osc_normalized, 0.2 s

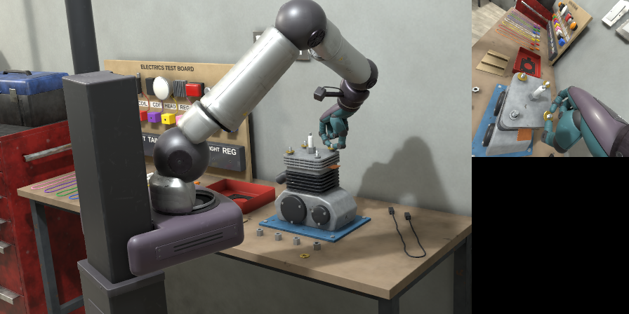R 562 125 999, 0 0 -100, 14 99 0, 8, tips 17 29 107, 18 61 108, 7 45 64, -10 42 57, -22 41 52. Base. Camera -523 -1169 1451, 50 82 -26, 84 -54 -7

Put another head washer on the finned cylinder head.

[0.003, -0.003, -0.005, 0.000, 0.000, 0.000, 0.78, 0.003, -0.025, 0.011, -0.005, 0.033, 0.016, 0.000, 0.000, 0.000, 0.000, -0.008, 0.005, 0.000, 0.000, 0.000, 0.000, 0.000, 0.000]
